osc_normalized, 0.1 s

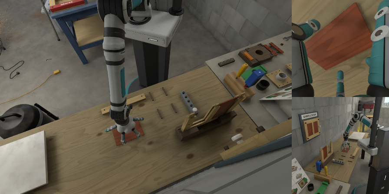R 611 154 41, 0 0 -100, 70 71 0, 127, tips 0 -72 147, 99 -32 141, 42 58 147, -42 58 147, -118 -38 124. Base. Camera 805 416 906, -43 -26 -86, -41 91 -7

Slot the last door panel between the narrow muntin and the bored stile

[0.006, 0.005, -0.001, 0.000, 0.000, 0.000, -0.61, 0.000, 0.000, 0.000, 0.000, 0.000, 0.000, 0.000, 0.000, 0.000, 0.000, 0.000, 0.000, 0.000, 0.000, 0.000, 0.000, 0.000, 0.000]
